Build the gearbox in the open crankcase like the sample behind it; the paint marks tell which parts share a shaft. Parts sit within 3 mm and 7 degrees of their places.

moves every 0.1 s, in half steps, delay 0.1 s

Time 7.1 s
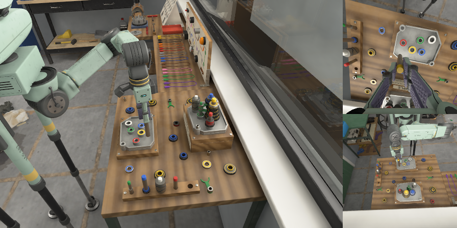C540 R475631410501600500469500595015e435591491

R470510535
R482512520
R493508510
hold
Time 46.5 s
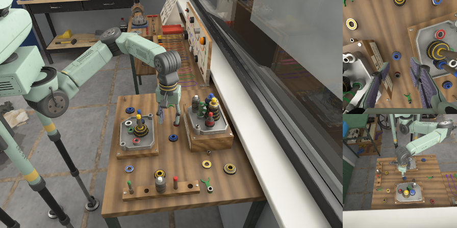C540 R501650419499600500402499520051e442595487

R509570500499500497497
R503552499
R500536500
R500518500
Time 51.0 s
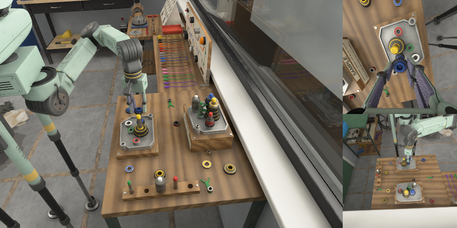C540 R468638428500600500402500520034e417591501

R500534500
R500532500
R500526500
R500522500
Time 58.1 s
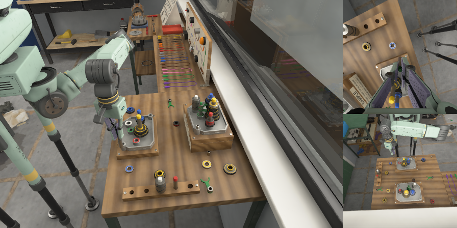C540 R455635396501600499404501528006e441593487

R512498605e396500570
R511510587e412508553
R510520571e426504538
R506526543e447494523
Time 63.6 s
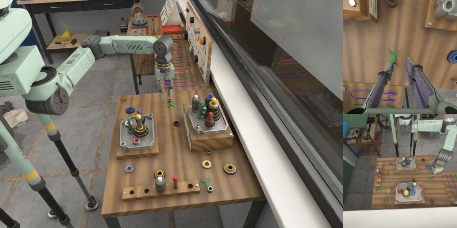C540 R495658481499600500402499478031e410608507

R514522518
R508512506
R504504502503500499500
R500500500
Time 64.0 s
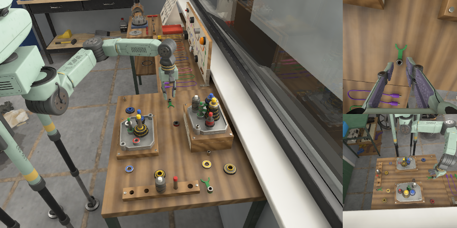C540 R498662485500600500403500477031e411610507

hold
hold
hold
R500512500
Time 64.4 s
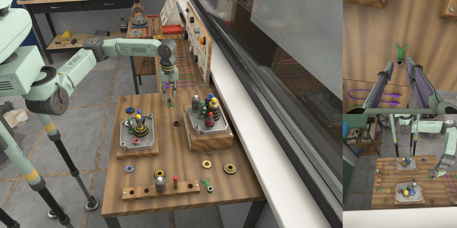C540 R498662485500600501403500477031e411610507

R500522500
R500526500
R500522500
R500514500
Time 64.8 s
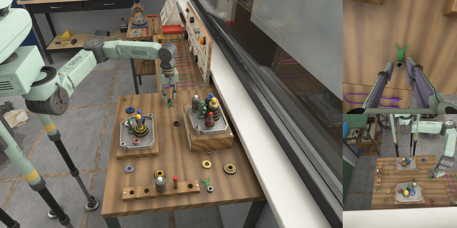C540 R498667485500600500403500477031e411612507

R500508500500500500479
R500504500
R500504500
hold
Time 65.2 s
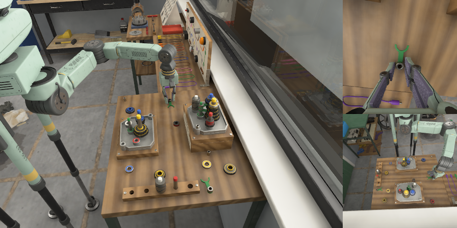C540 R498668485500600500403500477018e411613507

hold
hold
hold
R494482490500496500500
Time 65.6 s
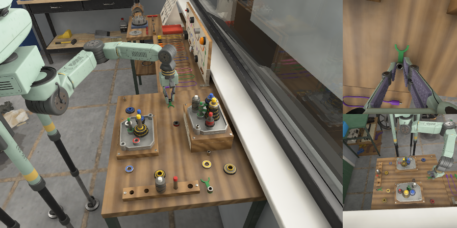C540 R498668485500600500403500477017e411613508

R486462478500490500500
R476446462500482500500
R465440443500472500500
R458438431500466500500
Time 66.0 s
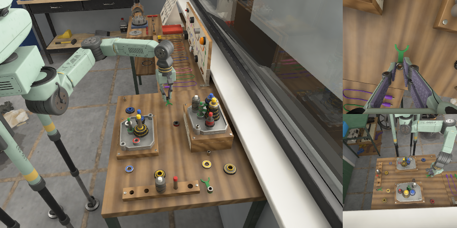C540 R493658477501600501407501463017e408606507

R455442427497466501500
R453446422497464501500
R451448421499464502500
R450448419499464502500
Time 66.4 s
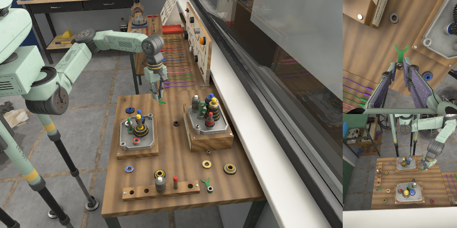C540 R482646461501600501420501440017e405597506

R452448419497464501500
R452448419497464501500
R451450421497464501500
R452450419499464502500e504450478
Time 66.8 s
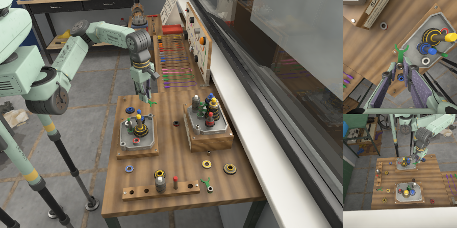C540 R471635443501600501439501421017e404586503

R454450420499466502500e519472483
R456456426497468501500e523480484
R458468431497470501500e530490488
R465490443499474502500e531498491
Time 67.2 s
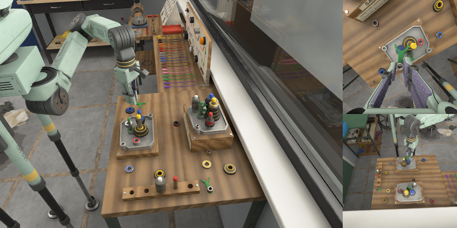C540 R461626427500600500460501408017e409581499

R474516457499478502500e530512497
R487540476497480501500e526530506
R497552492498484499500e514530509
R501546498500490500500e505518507
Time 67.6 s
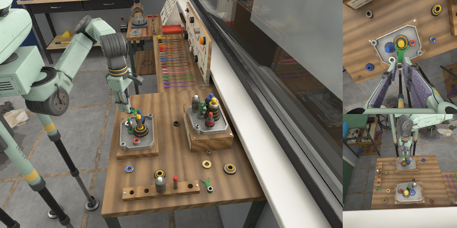C540 R458633421500600500474500403017e414585499

R500530500e502510505
R500516500e498504504
hold
hold
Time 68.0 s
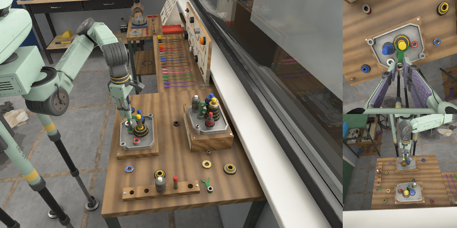C540 R458637421500600500476500403017e414586500

hold
R500504500500502500500
R500510500500504500500
R500514500
R500514500
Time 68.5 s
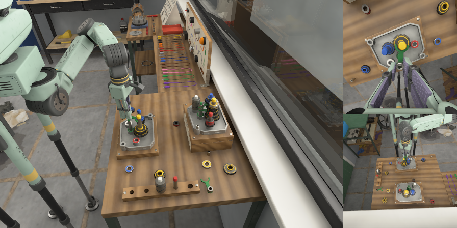C540 R458639421500600500474500403017e414587500

R500518500
R500522500
R500526500
R500528500
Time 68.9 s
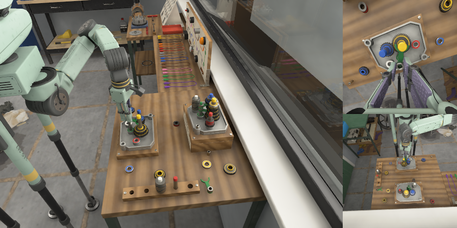C540 R458643421500600500474500403017e415589500

R500526500
R500522500
R500516500
R500510500
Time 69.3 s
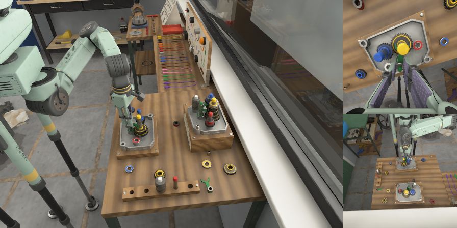C540 R458648421500600500474500403017e415590501

R500506500
R500502500
hold
hold
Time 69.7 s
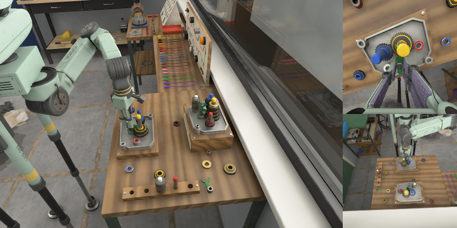C540 R458650421500600500474500403017e415591501

R500500500500500500510
R500500500500500500508
hold
hold
hold
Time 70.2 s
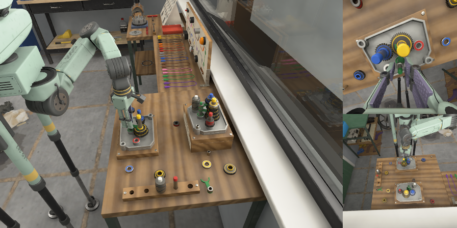C540 R458650421500600500474500403025e415591501

hold
R500478500
R500454500
R500432500
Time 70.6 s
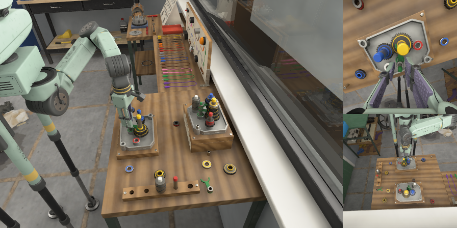C540 R458645421500600500474500403025e415589501

R503420499
R510424494500502500500
R523442484
R543470470500504500500
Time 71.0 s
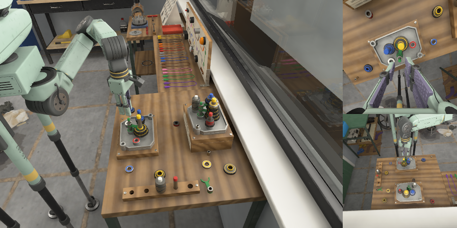C540 R460629420500600500473500404025e416582497

R563496457500508500504e575494463
R578514449500510500500e601526460
R585526443500510500511e604532454
R585534443500510500500e589522449
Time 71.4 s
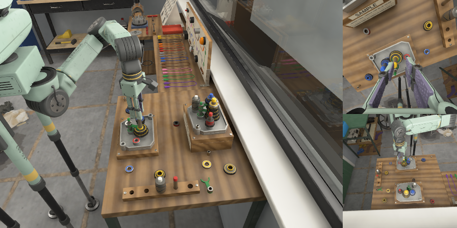C540 R476631409499600500467500406035e435585488

R584534445501510498507
R588534447499510497500
R589534449499510497509
R590534455499510497500
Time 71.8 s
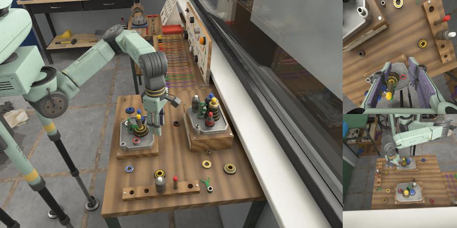C540 R494638397499600500460500408045e451588475

R593534458499510497510
R596536462499510497500
R597536464499510497505
R597534469499510497500
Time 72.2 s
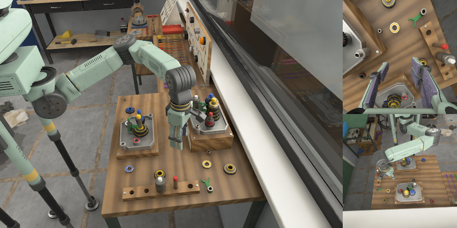C540 R515645388499600500453499412057e462593461

R597534473501510498500
R599536474501510498500
R601536475499510497500
R596536480500510496500
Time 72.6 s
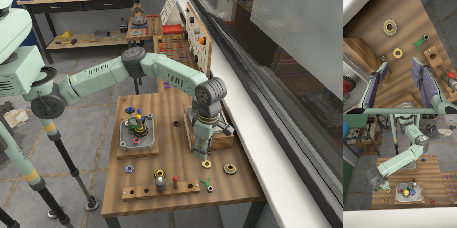C540 R536652382498600500447499415057e471600443

R588536482500508496500
R574536484499506497500
R561532487501504498500
R539528492
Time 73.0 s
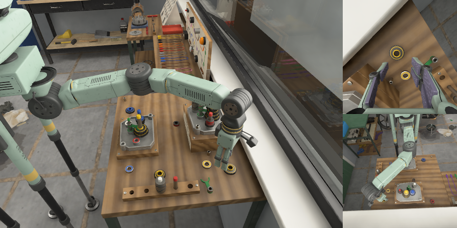C540 R552660378499600500443499418057e475606424

R521522497
R510512503
R504504500
hold
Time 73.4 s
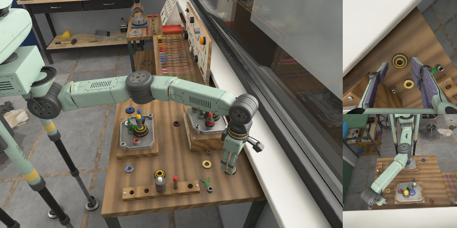C540 R555662378500600500443500418057e475608420

hold
R502512501
R500524500
R500528500
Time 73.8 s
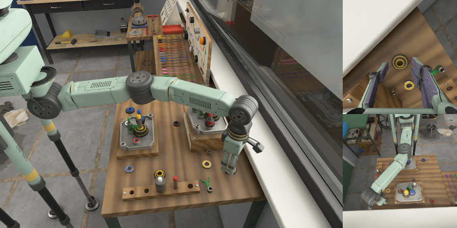C540 R555665378500600500443500418057e476609420

R500524500
R499516497
R500508500500500500480
R500504500
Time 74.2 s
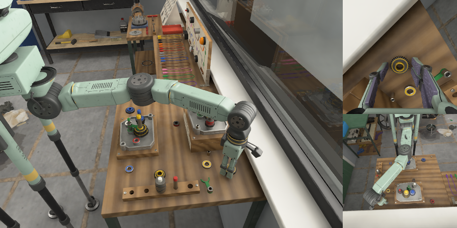C540 R555669378500600500443500418056e476611421

hold
R500502500
hold
hold
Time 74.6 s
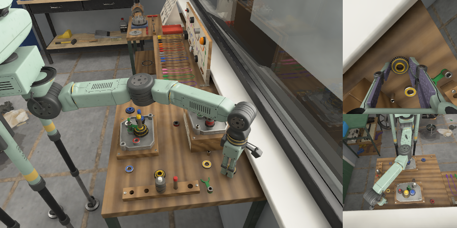C540 R555669378500600500443500418043e476611421

hold
R500500500500500500490
hold
hold
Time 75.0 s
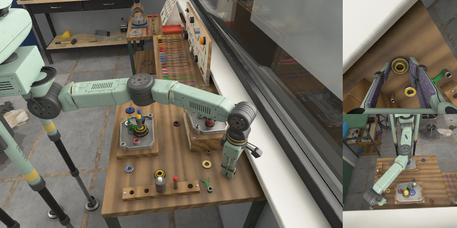C540 R555669378500600500443500418043e476611421

R486484502500502500500
R468468507
R445456514498504499500
R425454517498508499500
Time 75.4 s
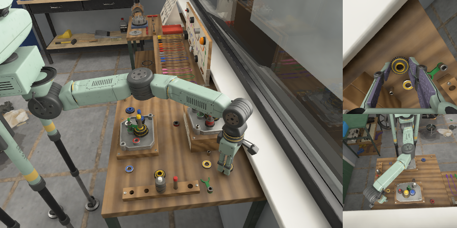C540 R548664379501600500441501419042e475607432

R413454520499508502500
R408454520500508504500
R406456521501508503500
R404456525499508502500
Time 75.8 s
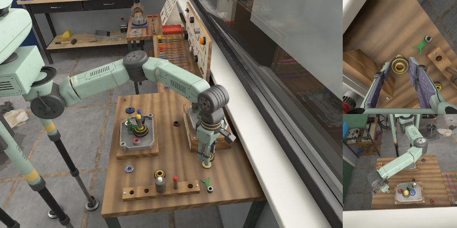C540 R529654384501600500436501423042e468599451

R404456529499508502500
R407456533501508503500e460480565
R409456537501508503500e457480562
R411456542500508504500
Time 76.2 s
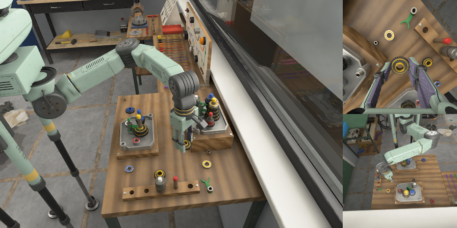C540 R508645391501600500432501427042e459594467

R413456547499508502500
R416456551499508502500
R420456552501508503500
R420458555501508503500
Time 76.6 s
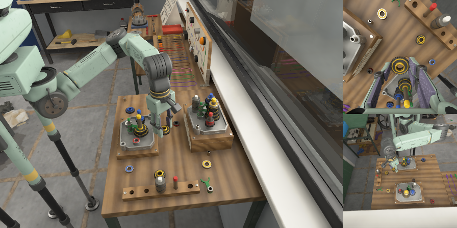C540 R490635402501600500427501431042e447589480

R420460557501508503500
R425466555499506502500
R435480549499506502500
R445492540
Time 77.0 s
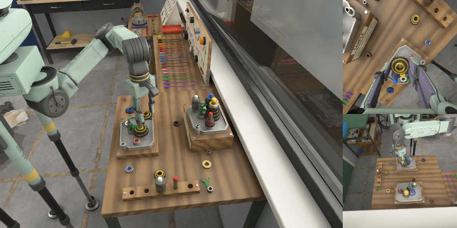C540 R474629414501600500424501435042e433589492

R466506526501502503500
R483514512
R493512505
hold
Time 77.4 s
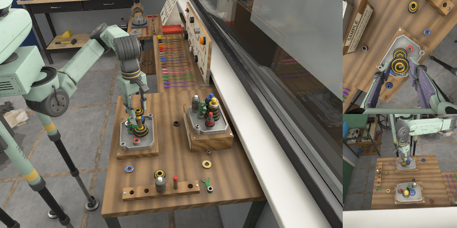C540 R469631417500600500423500436042e428591495

hold
hold
R501506498
R501512498
R500514500
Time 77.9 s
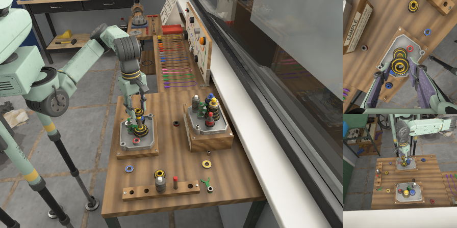C540 R469632417500600500423500436042e428591495

R502514501
R502518501
R500522500
R500530500
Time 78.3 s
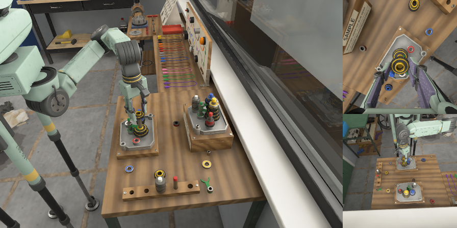C540 R469636417500600500423500436042e429593496

R500536500
R500538500
R500536500
R498530499
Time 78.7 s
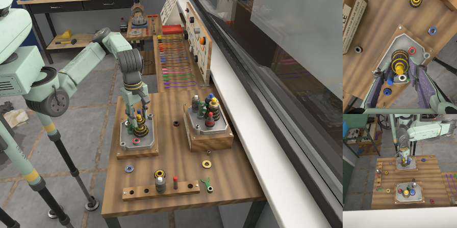C540 R469644417500600500423500436042e429597497

R500524500e503518504
R500518500
R500512500
R500504500
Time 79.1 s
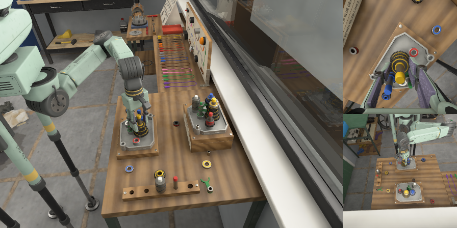C540 R469649417500600500423500436042e429600497

hold
R500500500
hold
R500502500500500500510
R500502500500500500508
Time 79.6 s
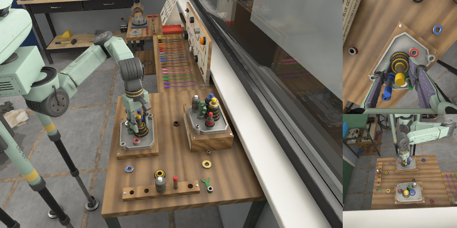C540 R469649417500600500423500436044e429600497

R500500500
hold
hold
hold
R500478500
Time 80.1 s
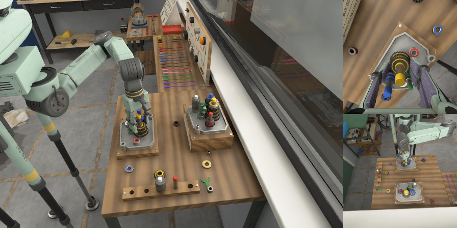C540 R469649417500600500423500436051e429600497

R502456496
R510454483500494500500
R524462465500488500500
R540482444500480500500
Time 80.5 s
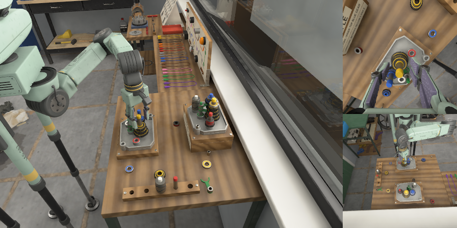C540 R472640413500600500426500432051e433594493

R550502428500474500493
R557516418500468500500
R560522416500466500488
R564526417498468499500
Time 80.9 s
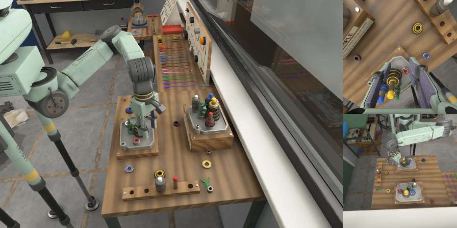C540 R483642397499600501443500418038e447588479

R565526420499468497495
R570528423499466497500
R575528427498466499496
R578526433498468499500
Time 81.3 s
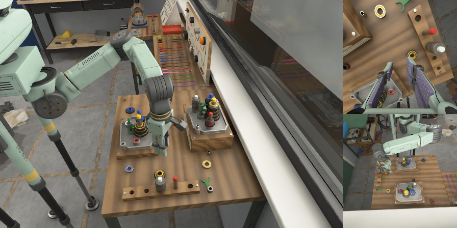C540 R498648380499600500465500406031e460588461

R583526438499468497500
R586528441499468497500
R586528446501468498500
R586530450501468498500
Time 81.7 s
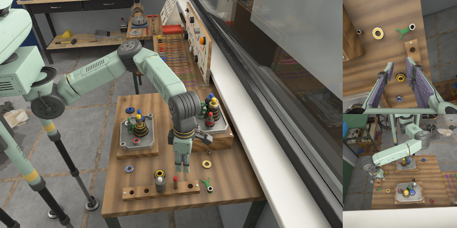C540 R516653367499600500488500401031e469592443

R581530455499470497500
R569530462499476497500
R557530469499482497500
R535528481499490497500
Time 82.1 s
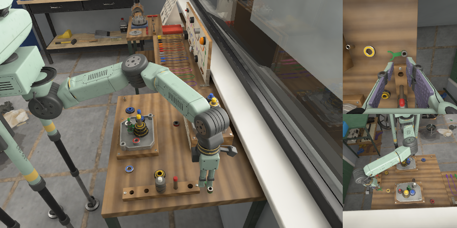C540 R531659358499600500507500400031e473598427

R520522490
R509512495
hold
hold
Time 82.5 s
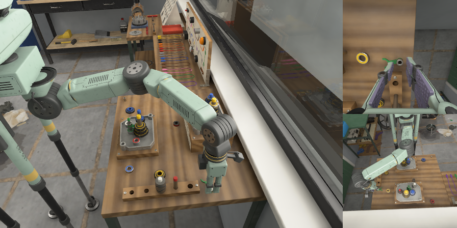C540 R534662356500600500508500400031e474600424

R499502502
hold
R500512500
R500522500
